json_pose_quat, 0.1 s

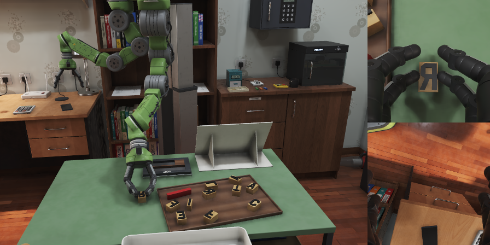R 360 -387 207, 10 8 -99, 99 -13 9, 126, tips 18 -74 147, 18 74 147, -18 74 147, -18 -74 147. L 367 609 36, 27 64 -72, 92 -39 0, 19, tips 18 18 146, 18 -17 147, -18 -19 147, -18 19 147. Base. Camera 708 1471 619, -48 -81 -35, -85 52 -2
{"right": {"position": [0.360, -0.387, 0.207], "rotation": [0.002, 0.749, 0.660, 0.063], "gripper": 0.126, "thumb": [0.018, -0.074, 0.147], "index": [0.018, 0.074, 0.147], "middle": [-0.018, 0.074, 0.147], "ring": [-0.018, -0.074, 0.147]}, "left": {"position": [0.367, 0.609, 0.036], "rotation": [0.208, -0.773, -0.511, -0.314], "gripper": 0.019, "thumb": [0.018, 0.018, 0.146], "index": [0.018, -0.017, 0.147], "middle": [-0.018, -0.019, 0.147], "ring": [-0.018, 0.019, 0.147]}, "base": [0.000, 0.000, 0.000]}

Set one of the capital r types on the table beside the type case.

{"right": {"position": [0.360, -0.387, 0.206]}, "left": {"gripper": 0.026, "thumb": [0.018, 0.024, 0.146], "index": [0.018, -0.023, 0.147], "middle": [-0.018, -0.017, 0.145], "ring": [-0.018, 0.017, 0.145]}}
